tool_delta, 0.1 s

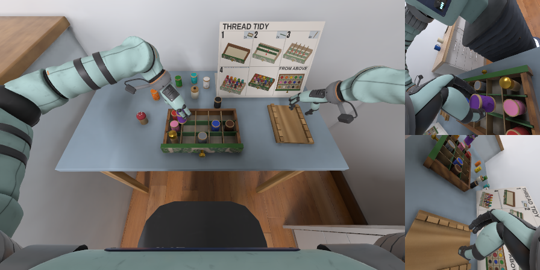R 361 418 359, 21 97 14, -78 8 62, 39, tips 12 13 104, 17 65 106, 3 65 105. L -76 398 329, 10 97 23, -74 -9 67, 28, tips 13 -18 104, 17 -59 106, 3 -58 106. Base. Head 0 52. Camera 531, 0 86 51, 100 0 0

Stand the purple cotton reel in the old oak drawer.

R500500500500500500501t500500500i500500500m500500500 L490488529502499504485t500491498i500506499m500504499 B500500500
